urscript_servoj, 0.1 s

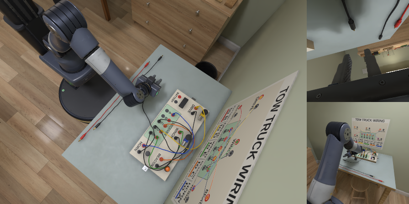R joints 2 43 82 59 73 58, 544 164 80, -1 82 -57, -100 -2 -1, 28. Torso joints 384. Base. Camera 708 -175 831, -13 29 -95, 80 59 7
servoj([0.0406, 0.7558, 1.4267, 1.0336, 1.2739, 1.0075])
rq_move(190)
set_torso([0.384])
set_base([0.000, 0.000, 0.0000])

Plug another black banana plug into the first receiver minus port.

servoj([0.0469, 0.8041, 1.4515, 1.0701, 1.2403, 0.9565])
set_base([0.000, 0.000, 0.0004])
